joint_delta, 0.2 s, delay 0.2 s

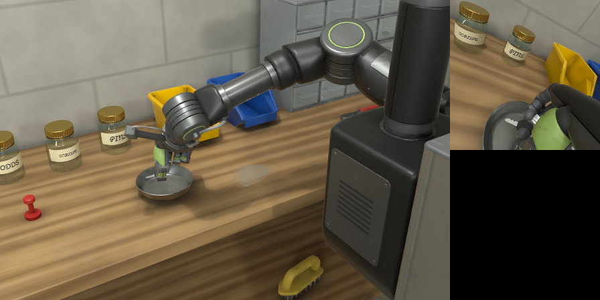R joints 111 -2 69 86 73 73 -59, 500 177 39, 9 22 -97, 92 -39 -1, 8, tips 18 33 98, 21 63 97, 6 51 63, -12 47 57, -25 45 52. Torso joints 710. Camera -329 476 575, 77 -42 -49, -49 -87 -2

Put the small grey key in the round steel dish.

R497498495502493495506492t501504498i500496498m500500500r500500500l500500500
